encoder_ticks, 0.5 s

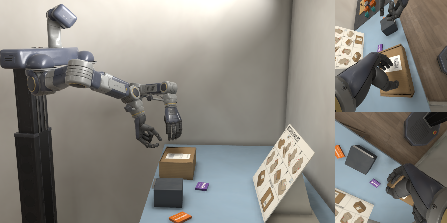R joints 30 99 -111 97 74 -60 -109, 558 -125 1052, 87 4 -50, -50 -4 -87, 14, tips 16 32 124, 24 62 125, 6 61 125, -10 41 66, -21 39 60. L joints 30 69 -72 71 76 -76 -31, 560 107 1021, -8 19 -98, -40 89 20, 50, tips 15 -14 124, 21 -80 125, 4 -80 125, -13 -80 122, -27 -82 109. Torso joints 690. Base. Camera 918 -1586 1486, -21 96 -20, 98 21 -1
2387,3179,790,3150,2886,1368,812,14,16,32,124,24,62,125,6,61,125,-10,41,66,-21,39,60,2384,2829,1226,2851,2916,1179,1697,50,15,-14,124,21,-80,125,4,-80,125,-13,-80,122,-27,-82,109,690,0,0,2048

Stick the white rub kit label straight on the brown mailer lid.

2386,3177,788,3148,2884,1370,812,15,16,32,124,24,62,125,6,62,125,-10,41,66,-21,39,60,2457,2888,1261,2936,2926,1111,1830,50,15,-15,124,21,-79,125,4,-80,125,-13,-80,122,-27,-82,109,692,0,0,2048
